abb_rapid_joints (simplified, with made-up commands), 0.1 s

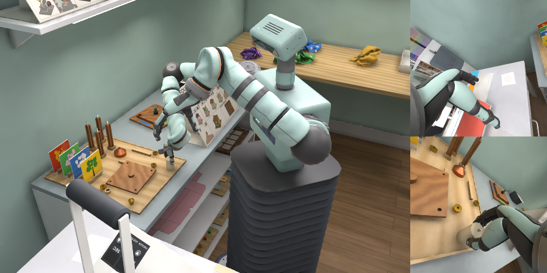R joints 86 48 -104 113 -147 118 -48, 393 -221 59, 0 0 -100, 9 -100 0, 29, tips 13 18 104, 21 59 106, 5 60 105. L joints 114 80 -65 97 131 -113 82, 471 261 511, 0 0 -100, -100 0 0, 81, tips 13 10 103, 18 -89 104, 3 -90 105. Torso joints 307. Base. Camera 658 1058 1036, -26 -79 -55, -95 31 0
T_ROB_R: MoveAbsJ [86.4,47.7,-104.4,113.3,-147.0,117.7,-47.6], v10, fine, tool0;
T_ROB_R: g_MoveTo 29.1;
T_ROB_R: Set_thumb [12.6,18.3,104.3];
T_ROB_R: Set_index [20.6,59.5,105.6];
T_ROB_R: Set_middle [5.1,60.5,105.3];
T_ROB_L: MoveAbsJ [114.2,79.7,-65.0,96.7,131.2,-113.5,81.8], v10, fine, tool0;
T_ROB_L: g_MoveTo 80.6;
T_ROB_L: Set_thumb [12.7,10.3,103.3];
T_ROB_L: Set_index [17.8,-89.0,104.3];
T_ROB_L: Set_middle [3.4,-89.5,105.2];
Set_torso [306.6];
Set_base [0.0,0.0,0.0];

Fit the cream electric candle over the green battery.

T_ROB_R: MoveAbsJ [86.9,47.9,-104.3,113.6,-146.7,118.0,-47.8], v20, fine, tool0;
T_ROB_R: g_MoveTo 14.1;
T_ROB_R: Set_thumb [14.6,34.7,100.5];
T_ROB_R: Set_index [19.4,49.6,103.7];
T_ROB_R: Set_middle [5.1,51.5,102.3];
